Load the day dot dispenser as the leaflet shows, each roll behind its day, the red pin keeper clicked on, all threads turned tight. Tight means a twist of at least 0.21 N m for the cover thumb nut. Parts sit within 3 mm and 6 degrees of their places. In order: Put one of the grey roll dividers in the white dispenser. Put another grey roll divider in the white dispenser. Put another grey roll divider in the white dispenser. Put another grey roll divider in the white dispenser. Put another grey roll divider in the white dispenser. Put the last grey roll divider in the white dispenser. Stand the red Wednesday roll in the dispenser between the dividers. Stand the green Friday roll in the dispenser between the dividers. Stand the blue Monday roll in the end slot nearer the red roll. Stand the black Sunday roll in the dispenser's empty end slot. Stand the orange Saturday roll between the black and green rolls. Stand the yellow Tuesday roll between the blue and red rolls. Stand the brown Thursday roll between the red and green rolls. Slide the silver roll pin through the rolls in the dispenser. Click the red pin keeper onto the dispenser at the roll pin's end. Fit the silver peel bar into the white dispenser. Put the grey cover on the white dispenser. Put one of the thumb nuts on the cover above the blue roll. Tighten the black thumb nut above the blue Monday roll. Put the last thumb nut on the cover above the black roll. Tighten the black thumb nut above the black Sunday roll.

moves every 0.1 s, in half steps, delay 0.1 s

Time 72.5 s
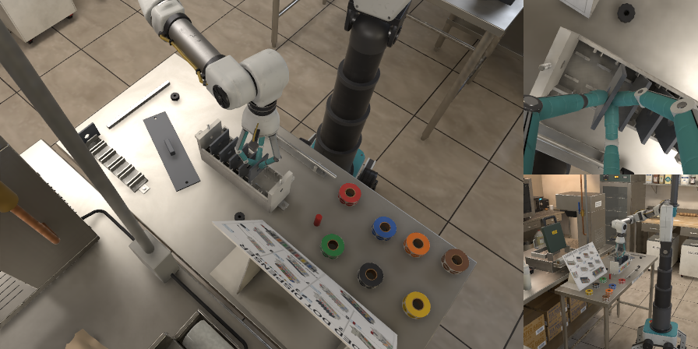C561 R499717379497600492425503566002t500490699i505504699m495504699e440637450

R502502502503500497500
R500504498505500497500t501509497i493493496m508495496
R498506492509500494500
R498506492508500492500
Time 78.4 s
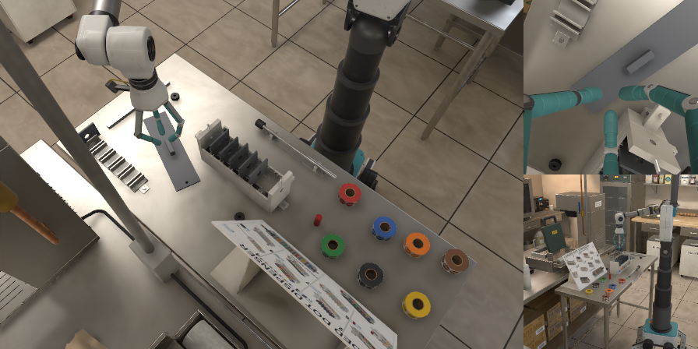C561 R433713397501600497573502568021t500483700i515508700m485509700e432625488

R388496529502586502500
R388496531500586500500
R388496531500586500500
R386496532500586500500
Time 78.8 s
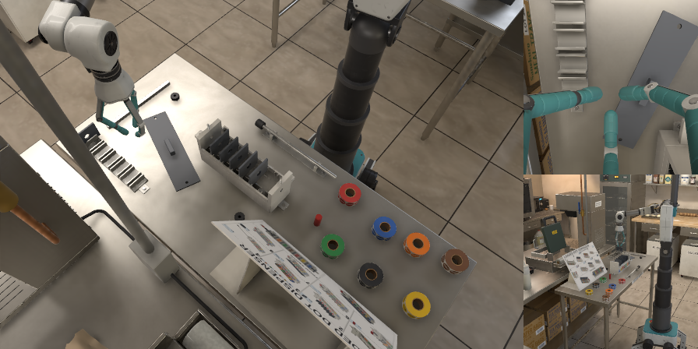C561 R413712402500600498598501522021t500483700i515508700m485509700e432624490

R386496530500586500500
R386494530500586500500
R390500531502584502500
R400518529502578502500
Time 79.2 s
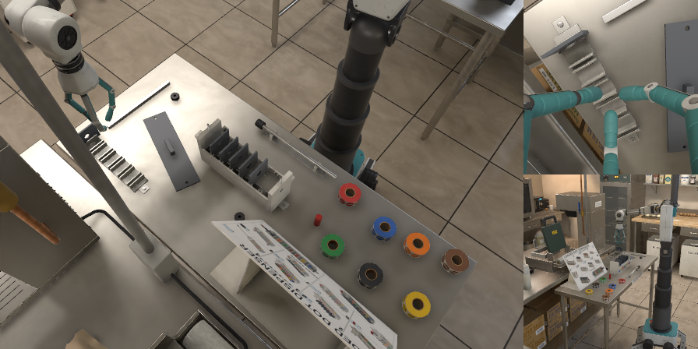C561 R392712408500600498595500470021t500483700i515508700m485509700e432624488

R413540524500568502500
R442560517500546502500
R470564511500524502500
R493546504
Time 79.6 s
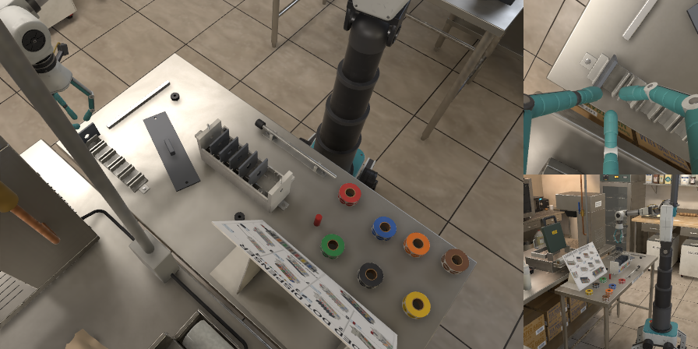C561 R378720412500600499577500437021t500483700i515508700m485509700e433628481

R500520502
hold
hold
hold
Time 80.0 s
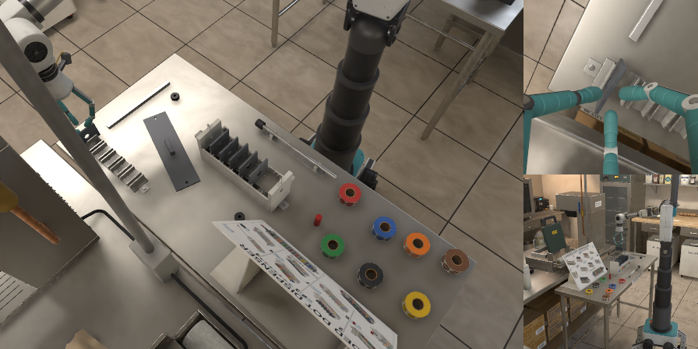C561 R377725413499600500576500435021t500483700i515508700m485509700e433629481

R504510501
R505522503500500500500
R507528503
R505526503
